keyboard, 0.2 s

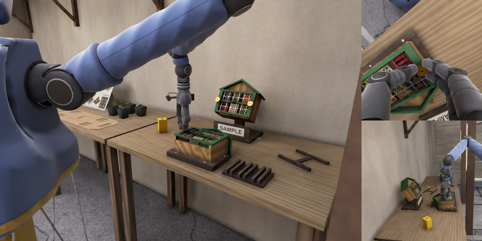R 12 348 1093, 0 100 0, -21 0 98, 12, tips 0 -21 175, 15 9 177, -15 19 179. Base. Camera 480, 0 28 96, 100 1 0

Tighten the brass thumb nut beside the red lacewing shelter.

> x12 thumb 0 -13 7 index 0 10 6 middle 0 18 8
